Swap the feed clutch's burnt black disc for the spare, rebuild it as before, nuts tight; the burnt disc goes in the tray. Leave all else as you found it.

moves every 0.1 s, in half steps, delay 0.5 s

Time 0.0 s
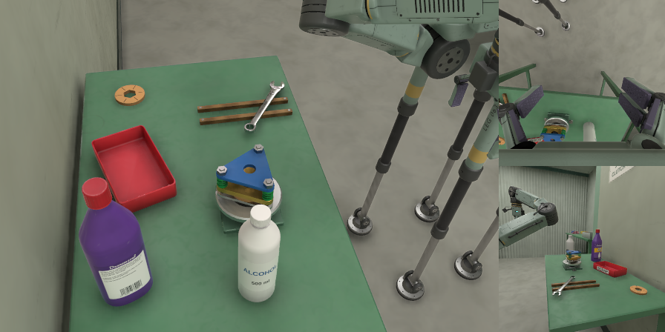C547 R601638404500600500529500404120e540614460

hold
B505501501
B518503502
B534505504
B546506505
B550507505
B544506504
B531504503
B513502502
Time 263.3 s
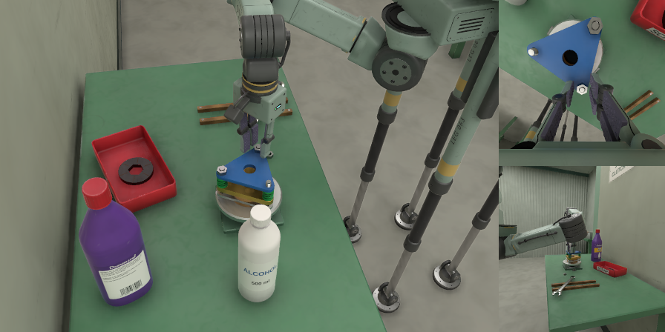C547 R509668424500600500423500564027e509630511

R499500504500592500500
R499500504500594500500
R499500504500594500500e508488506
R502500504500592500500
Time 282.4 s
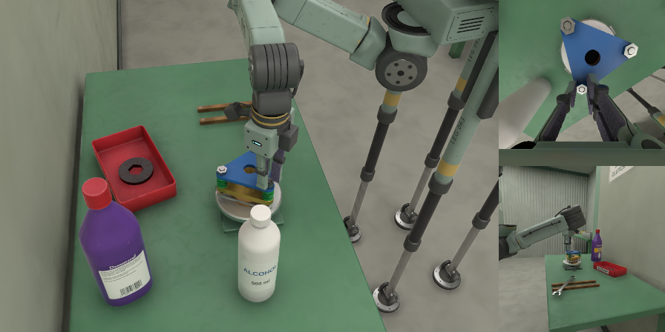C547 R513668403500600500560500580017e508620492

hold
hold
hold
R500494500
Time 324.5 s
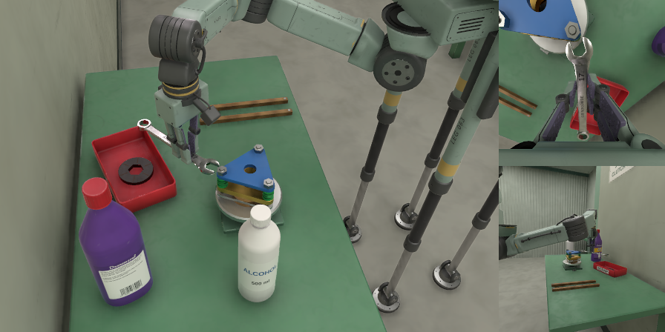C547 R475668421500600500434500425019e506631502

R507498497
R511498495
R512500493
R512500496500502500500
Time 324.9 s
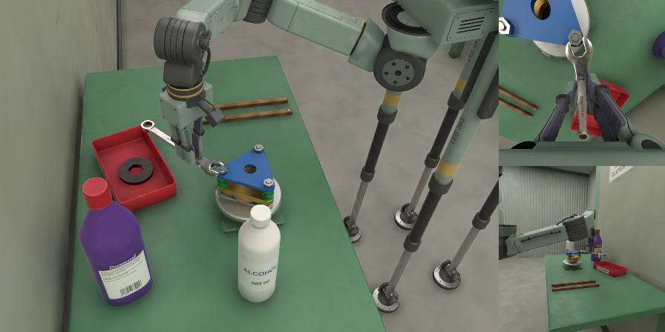C547 R476668420500600500434500425019e506631502

R513500502500514500500
R510498510500524500500
R507498507500520500500
hold
hold
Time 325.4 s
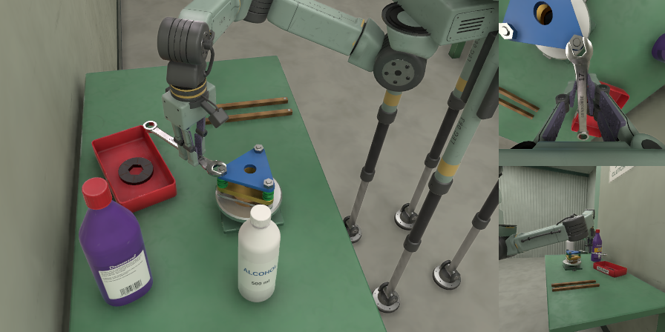C547 R478668419500600500434500425019e506630502

hold
R505500506498518499500
R510500510498528499500
R509500508498524499500
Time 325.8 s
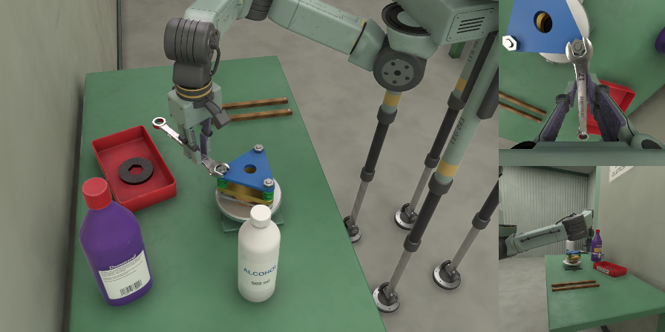C547 R480668420500600501426500432019e507629503

hold
hold
R507500505500516500500
R510500507500524500500
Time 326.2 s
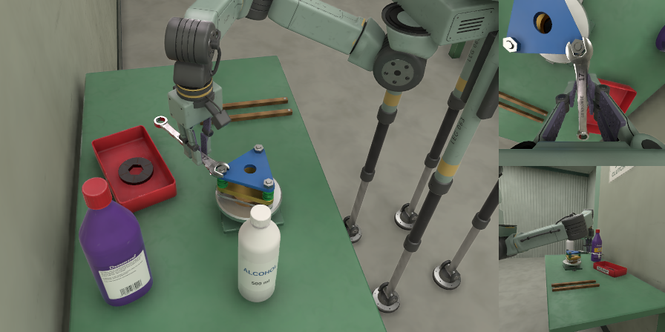C547 R481668421500600501424500435019e507629504

R512500508501522498500
hold
hold
R503500502502496497500
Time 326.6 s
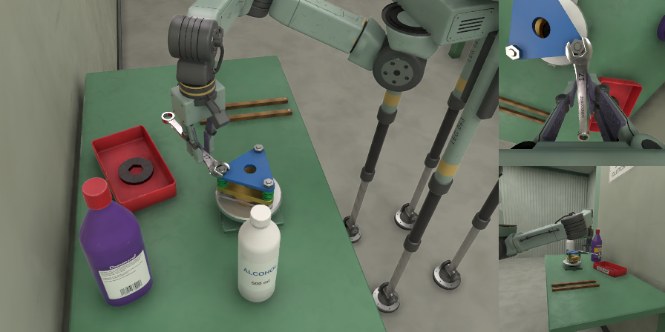C547 R481668421500600500419500442019e507629505

R497500498502480497500
R493500495502476497500
R490500493501480498500
R488500499500488500500
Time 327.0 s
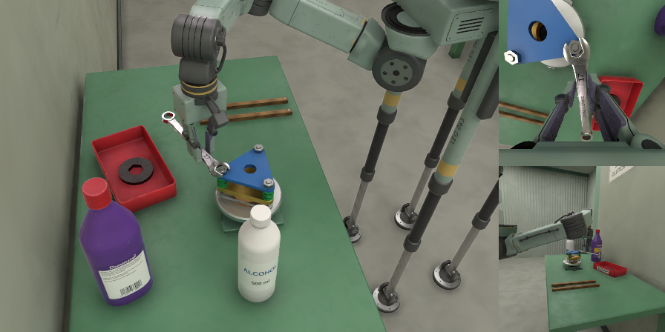C547 R482668421498600499415498447021e508628506

R487498505
R485498507
hold
hold
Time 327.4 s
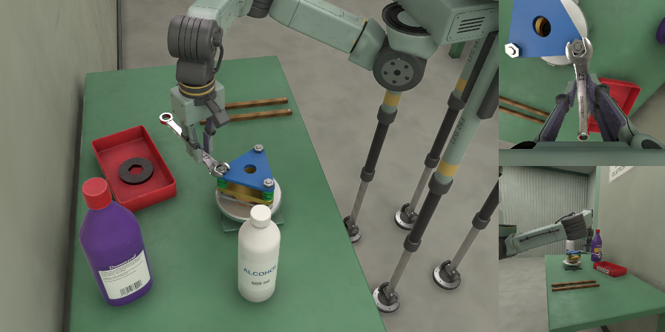C547 R481668421500600500421500438019e507629505

R494498501
R500498500501500503500
R502498494502496501500
R499498494502492501500
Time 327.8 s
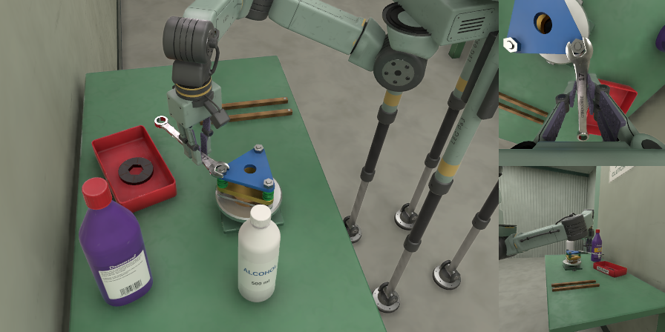C547 R480668420501600500425500434019e507630504

R491498499500492500500
R488500504
R487498505
R489498505
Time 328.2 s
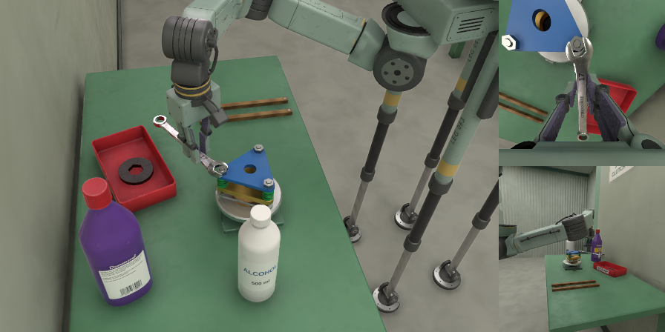C547 R480668421500600500425500434019e507630504

hold
hold
R497498501
R504498498
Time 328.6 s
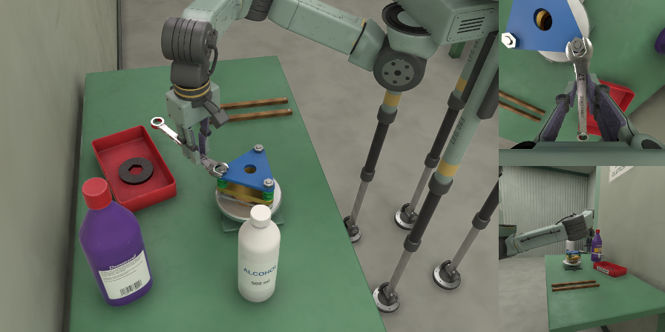C547 R479668420501600500428500431019e506630503

R505498493502496501500
R500498493500490500500
R491500499
R488500504
R487498505
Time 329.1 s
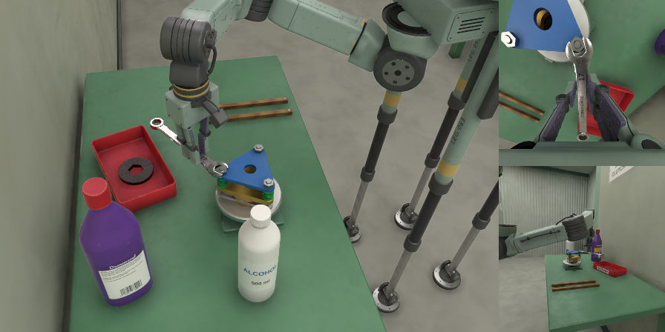C547 R479668420500600500428500430019e506630504

hold
hold
R497498505501508503500
R504498505501514503500
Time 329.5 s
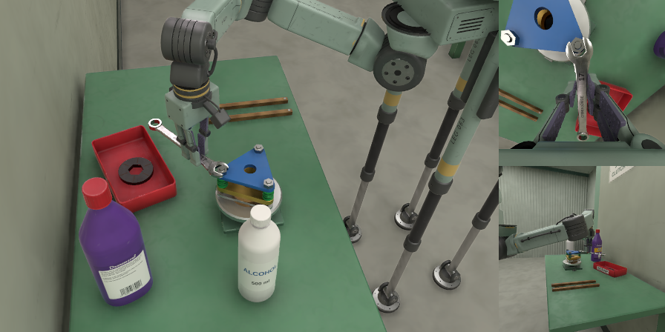C547 R479668420500600500431500428019e506630503

R515498503500520500500
R517498504500524500500
R513498506500524500500
R513500506500524500500
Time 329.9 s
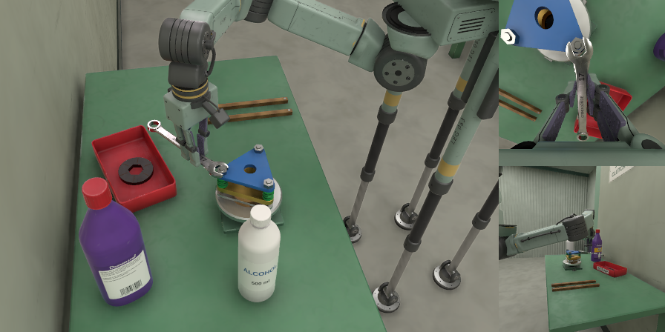C547 R479668420501600500432501427019e506631503

hold
R507500500499510497500
hold
hold
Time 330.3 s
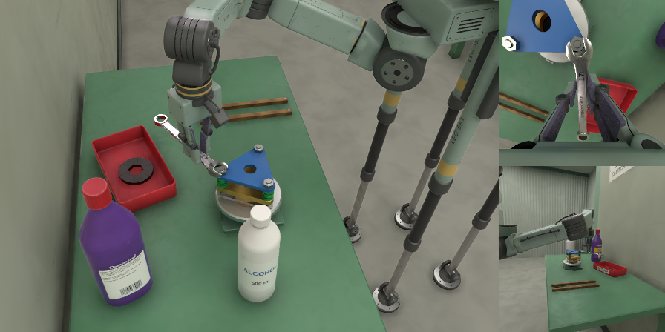C547 R480668421499600500423500436019e507629505

R503500495501496498500
R497500493501486498500
R491500499
R487500505
R491498506
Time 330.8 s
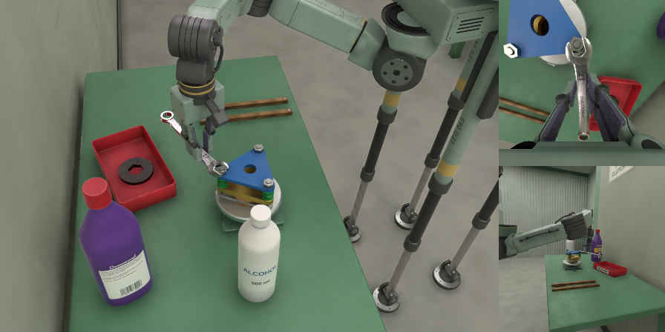C547 R481668422499600500418499442019e508629506

hold
R499500502
hold
hold
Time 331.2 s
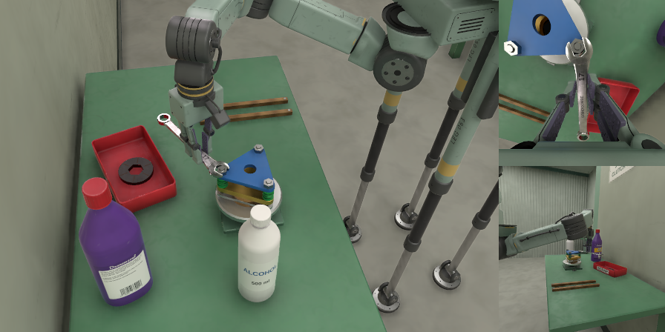C547 R480668421500600501422500437019e507629504

hold
R494498505
R487496508500502500500
R490486508
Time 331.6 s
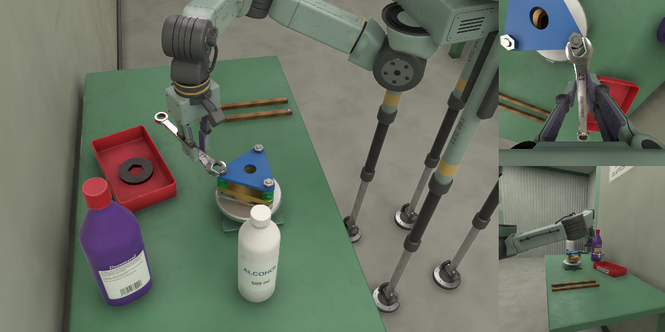C547 R479668422500600500422500437019e507629505

R499474504500502500500
R522462517500512500500
R544458535500524500500
R565466554500540500500
R576480562500552500500
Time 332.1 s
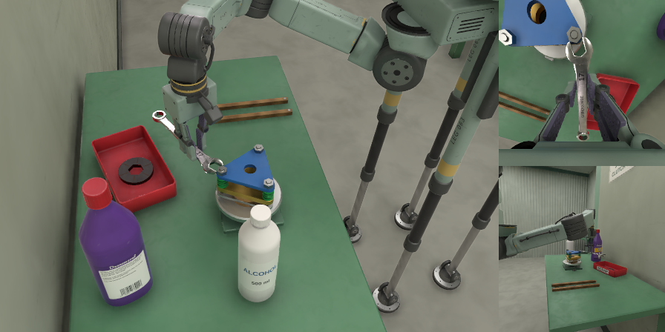C547 R477668423500600500421500438019e507629505

R580496567501558498500
R581508565501556498500
R571524559501548498500
R556536546501534498500
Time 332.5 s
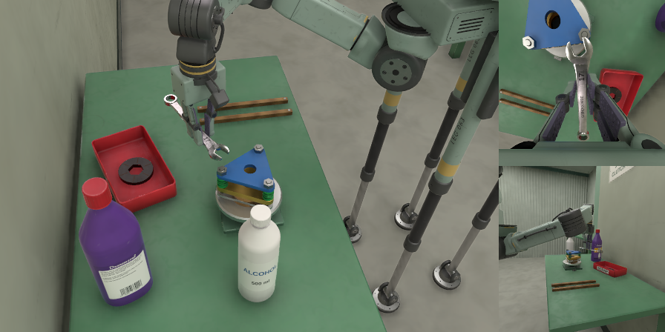C547 R483660428499600500415499448019e510625509

R532540524499518497500
R512534508
R502520501
hold
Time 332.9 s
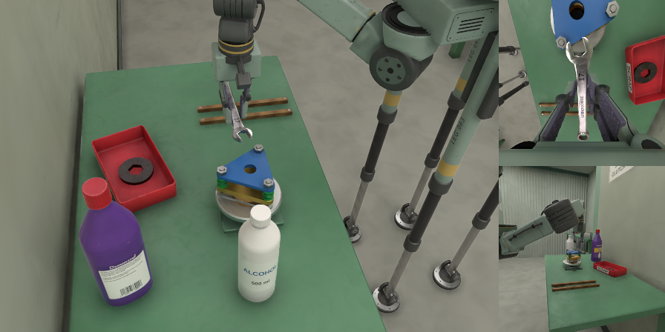C547 R500660442499600500401499485019e519621525

hold
hold
R500500500
hold
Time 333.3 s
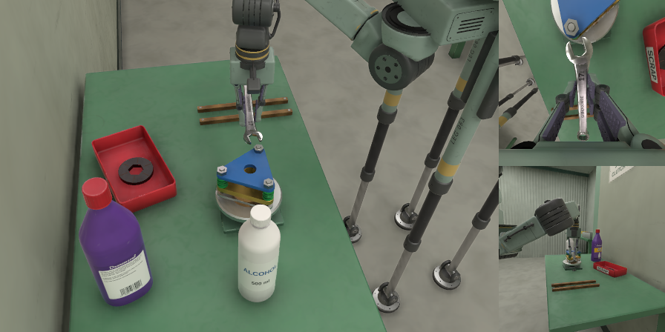C547 R505668446500600500400500497019e524623533

hold
R499498497500498500500
R499498494500494500500
R501500491
R503500488
R505500486
R503498488
hold
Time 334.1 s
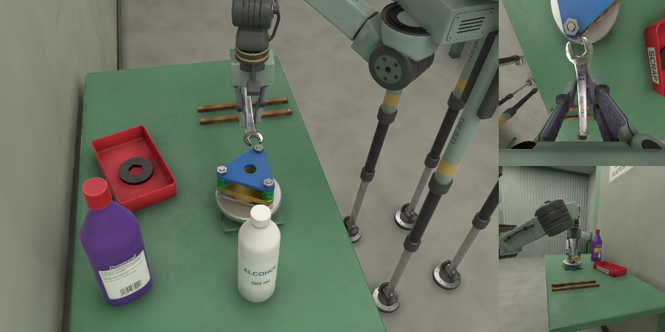C547 R505668446500600500400500496019e524623533

hold
R500500500
hold
hold
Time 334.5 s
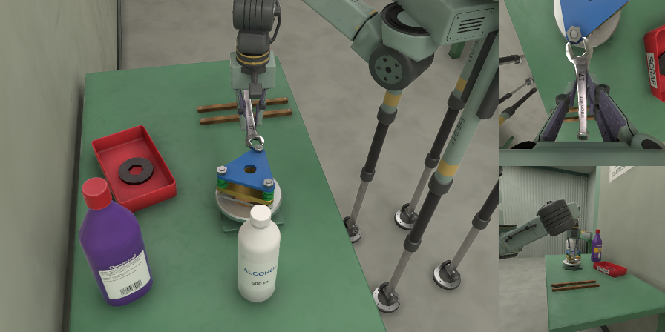C547 R506668444500600500400500494019e523623531

R502500494
R504500491
R503498488
R505498489500502500500
R510500492500514500500
R514500497500524500500
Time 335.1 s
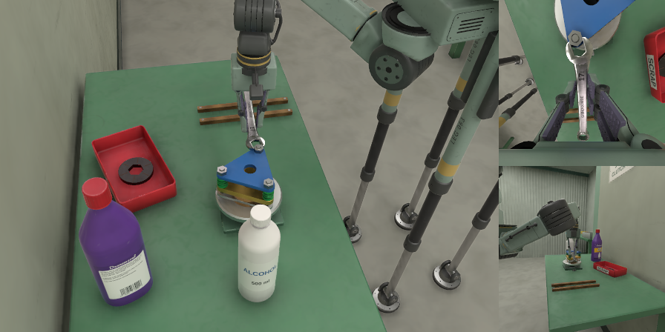C547 R506668443500600500400500494019e522623531

R511498502500520500500
R506498502501512498500
hold
hold
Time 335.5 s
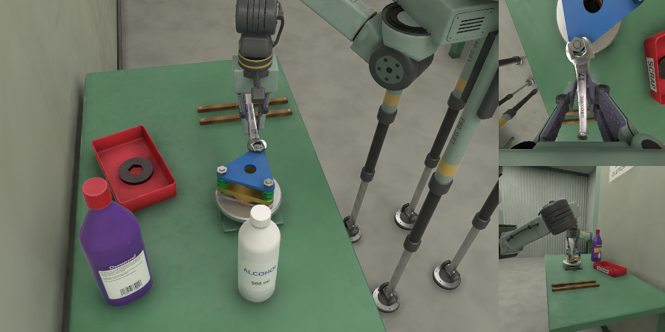C547 R507668441500600500400500494019e521622529

R507498500501516498500
R512498501501526498500
R509498501501522498500
R504498501
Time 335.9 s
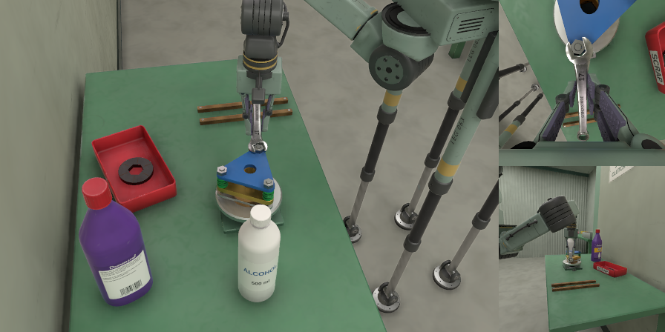C547 R509668440500600500400500505019e522620529

hold
hold
R507498500500514500500e493514500
R512498501500522500500e486526500
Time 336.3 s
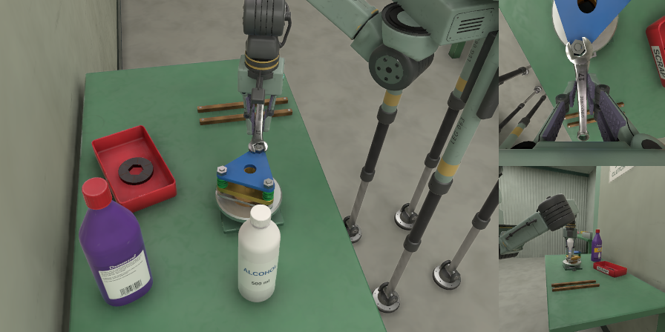C547 R510668440500600500401500513019e523619529

R510498500501518498500
R504498501
hold
hold
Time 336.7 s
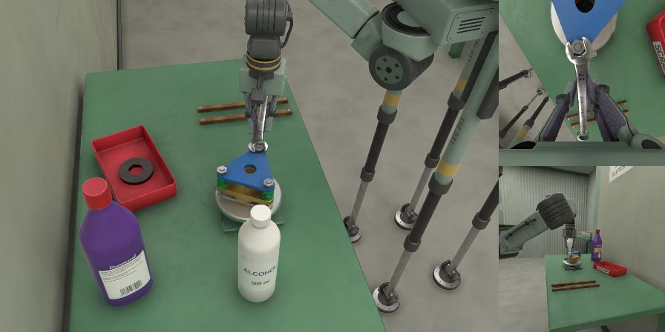C547 R511668440500600500401500516019e524618529

R507498500500516500500
R513500499498526499500
R510498500500522500500
hold
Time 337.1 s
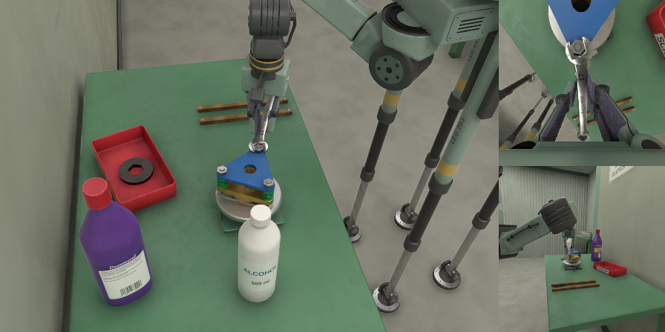C547 R512668440499600500403499525019e522621529

hold
R506498499501514498500
R511498498501522498500
R508498498500518500500
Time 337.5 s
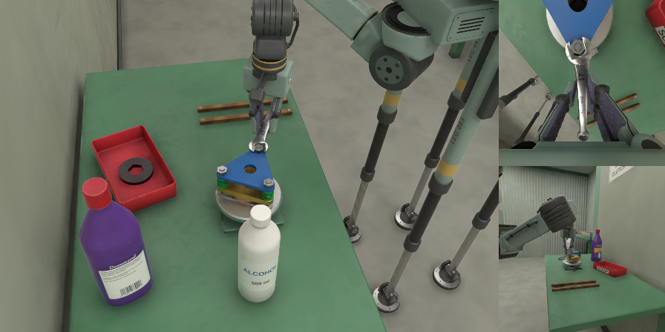C547 R513668440499600500406499533019e522620529

hold
hold
R506498499500516500500e493512500
R511498498500524500500e486520495
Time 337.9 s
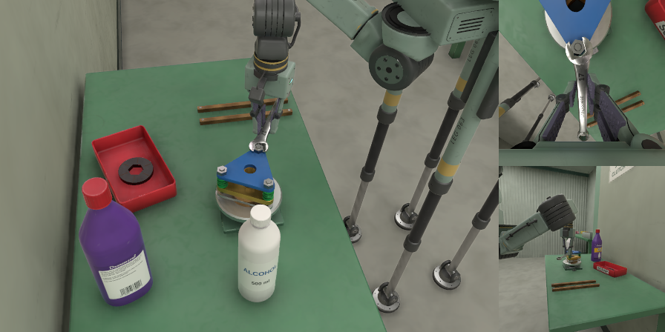C547 R514668440500600500408500538019e523619529

R508498498e489514498
hold
hold
hold
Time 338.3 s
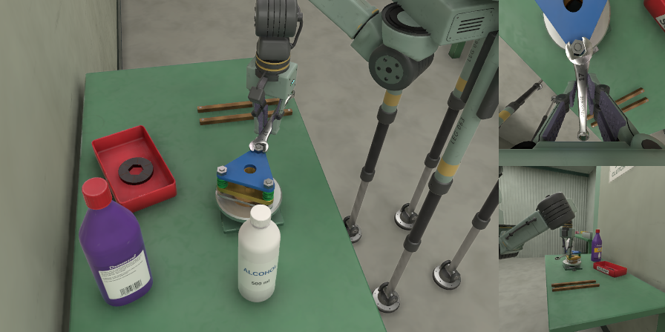C547 R515668440500600500409499543019e523618529

R507498497499514497500
R509498497499522497500
hold
R506498499500510500500
R503498499
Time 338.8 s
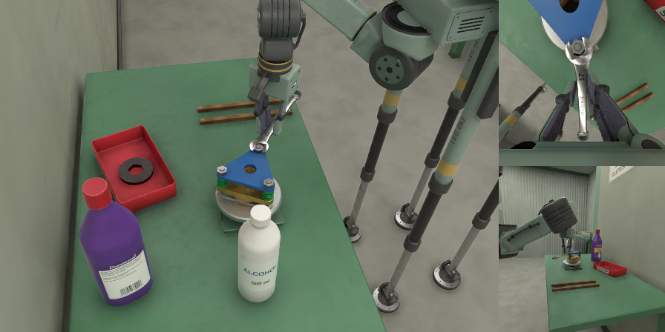C547 R516668439499600500413499549019e521621528

hold
R503498499500506500500
R507498497500514500500
R509498497500522500500e498502496
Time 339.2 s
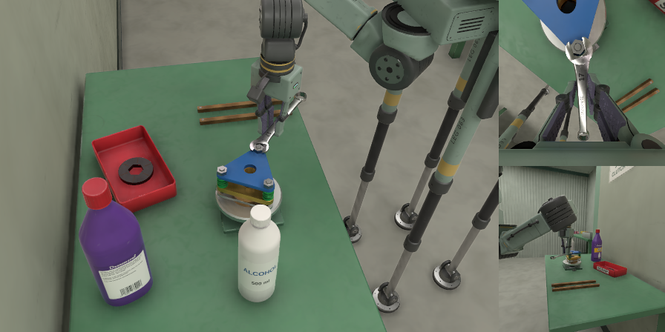C547 R517668439500600500417500555019e522620528

R508498496
hold
R503498499
hold
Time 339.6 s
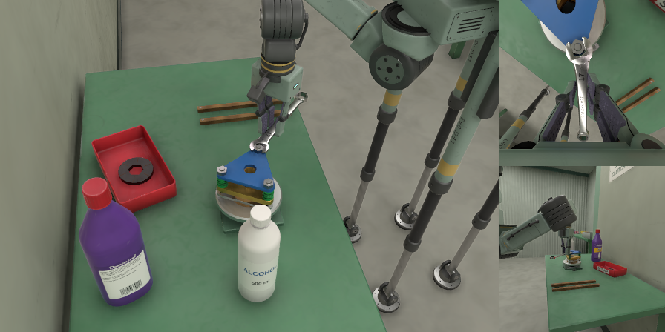C547 R517668439500600500418499557019e522619528

R503498499498508499500
R507498497498514499500
R508498496498520499500
R508498496
R504498498500510500500
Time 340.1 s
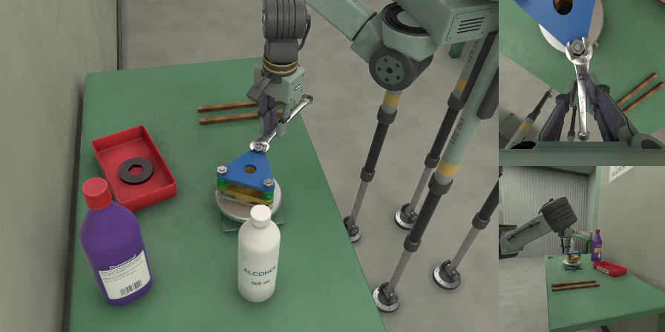C547 R518668438499600500422499562019e521620527

hold
hold
R505498496498514499500e497504498
R508498496498520499500e493506495
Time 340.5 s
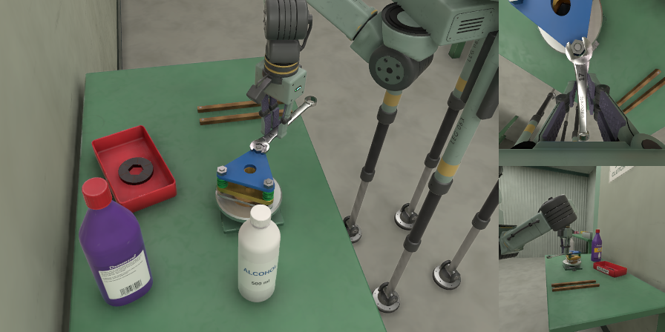C547 R519668437499600500426499567019e522619527

Re497504498
R504498498
hold
hold
R505498496500514500500
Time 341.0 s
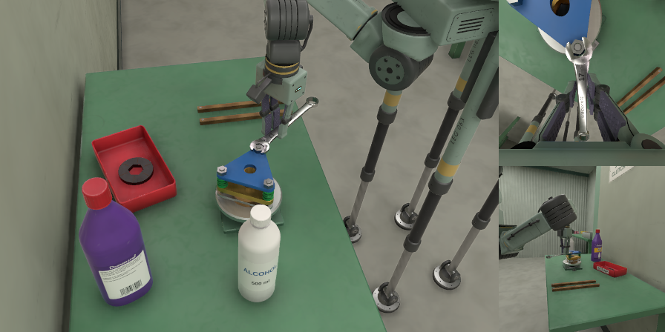C547 R519668437499600500428499569019e521619527

R506498495500518500500
hold
R504498498499510497500
hold
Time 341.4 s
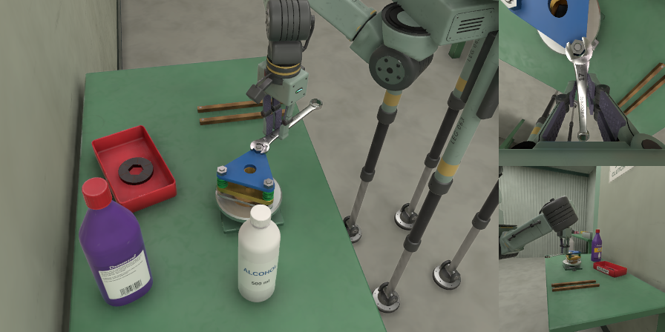C547 R520668437499600500430499572019e521620526

hold
R505498496500512500500e497502498
R506498495500518500500e492508497
hold
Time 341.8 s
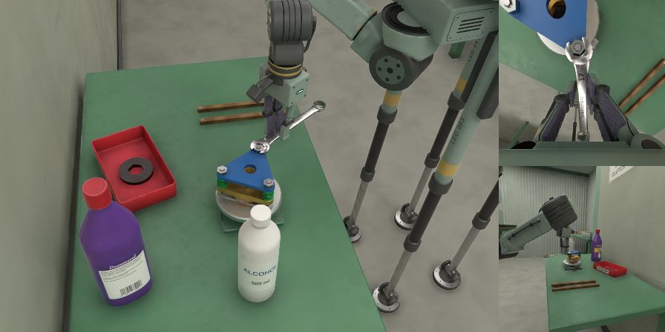C547 R520668436499600500434499575019e521619526

hold
hold
R505498496498512499500
R506498495498518499500
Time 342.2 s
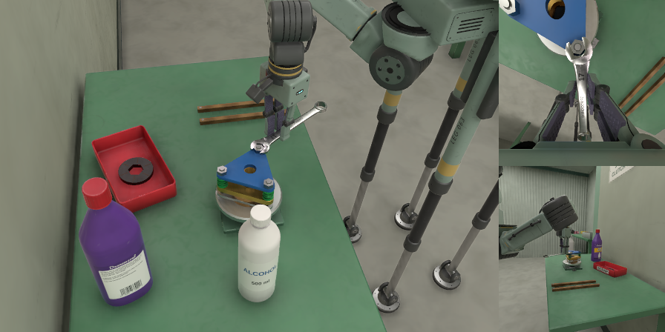C547 R521668436499600500437499577019e521619526

hold
hold
hold
R505498496498512499500e498502496
R506498495498516499500e493508495
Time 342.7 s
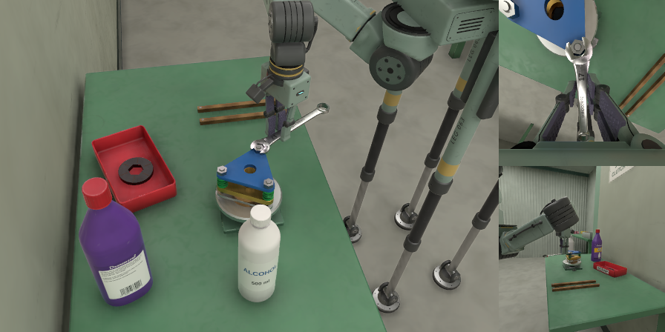C547 R521668436499600500439499579019e520620525

hold
R504498498498510499500
hold
hold
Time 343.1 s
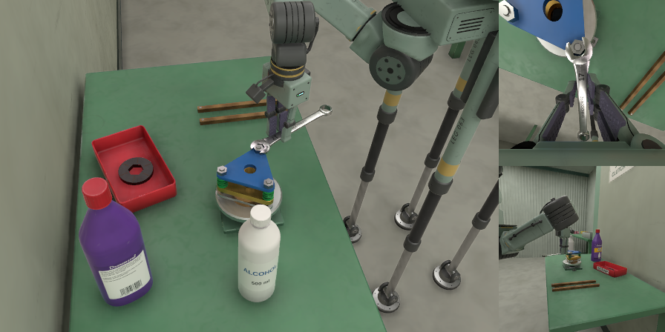C547 R521668435499600500442499582019e520619525

R505498496498514499500
R507498493498518499500
R507498493498518499500
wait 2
R504500498498502496500
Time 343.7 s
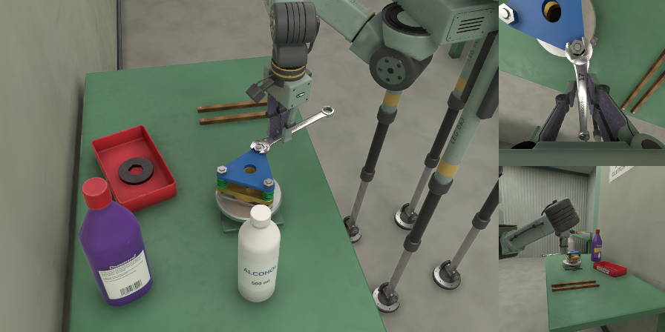C547 R522668435499600500445499583019e519620524

R502500501498492496500
R498500503499490497500
R498500506498492499500
R502498511500492500500
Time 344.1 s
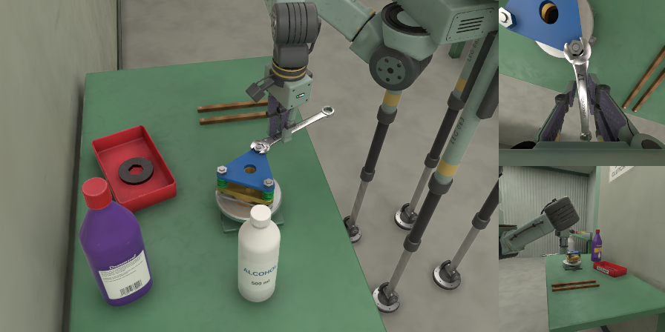C547 R522668435499600501448499585020e519619524

R506498512
R504498508
R502500504
hold
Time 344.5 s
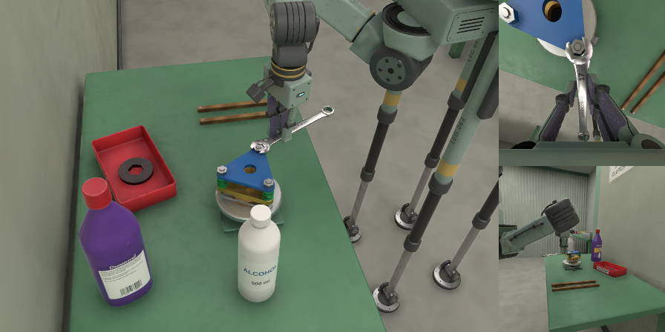C547 R522668435500600500444500583019e519621524

hold
R504500508
R510498514
R508486513
